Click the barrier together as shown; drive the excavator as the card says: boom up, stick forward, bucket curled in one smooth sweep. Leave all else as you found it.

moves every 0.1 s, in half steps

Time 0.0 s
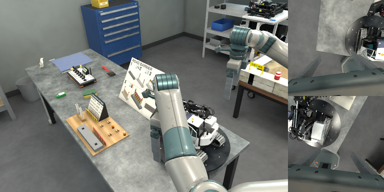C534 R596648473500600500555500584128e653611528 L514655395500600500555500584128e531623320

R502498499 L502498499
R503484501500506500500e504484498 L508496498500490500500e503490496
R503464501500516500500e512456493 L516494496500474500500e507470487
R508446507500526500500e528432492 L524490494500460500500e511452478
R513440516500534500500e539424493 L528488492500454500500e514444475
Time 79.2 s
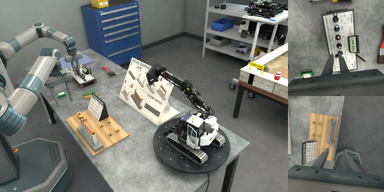C534 R389661485500600500421500439060e368622407 L355702646500600500581500559020e284622691

hold
L503500505e504496498
L510498511
L519500515
L523500517
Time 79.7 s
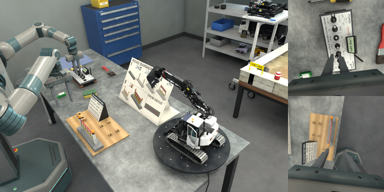C534 R389661485500600500421500439060e368622407 L357702648500600500581500559020e284621691

L516500514
L509498509
hold
hold
hold
L498474501500500500536
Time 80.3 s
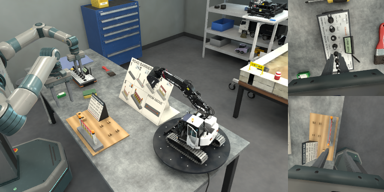C534 R389661485500600500421500439060e368622408 L359702649500600500581500559020e286622690

L497446499
L491412496
L485392490e486446496
L475380484e483436493
L471380479
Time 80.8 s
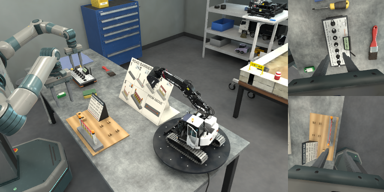C534 R389661485500600500421500439060e368622407 L357686648500600500581500559056e283613690

L471394479
L475416482
L483448489
hold
hold
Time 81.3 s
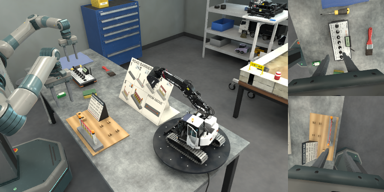C534 R389661485500600500421500439060e368622408 L353670644500600500581500559056e280605689

hold
hold
hold
hold
hold
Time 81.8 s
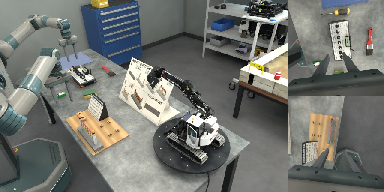C534 R389661485500600500421500439060e368622408 L353670644500600500581500559056e280605689

hold
hold
hold
hold
hold
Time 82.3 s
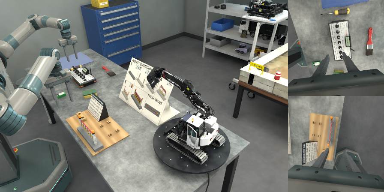C534 R389661485500600500421500439060e368622408 L353670644500600500581500559056e280605689

done
